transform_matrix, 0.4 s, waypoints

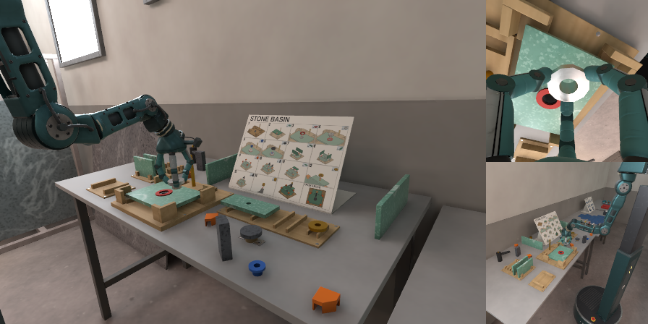R 405 208 106, 0 -1 -100, -96 -28 1, 44, tips 0 -29 152, 28 16 153, -27 15 152. Base. Camera 224 -661 383, 42 87 -26, 89 -45 -7
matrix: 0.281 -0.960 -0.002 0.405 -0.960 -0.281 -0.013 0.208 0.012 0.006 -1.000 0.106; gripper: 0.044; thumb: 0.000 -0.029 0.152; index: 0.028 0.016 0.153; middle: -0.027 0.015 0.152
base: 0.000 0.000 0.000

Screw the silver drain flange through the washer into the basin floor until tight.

matrix: 0.480 -0.877 -0.005 0.377 -0.877 -0.480 -0.004 0.282 0.001 0.006 -1.000 0.091; gripper: 0.030; thumb: 0.001 -0.008 0.144; index: 0.000 0.000 0.137; middle: 0.000 0.004 0.140
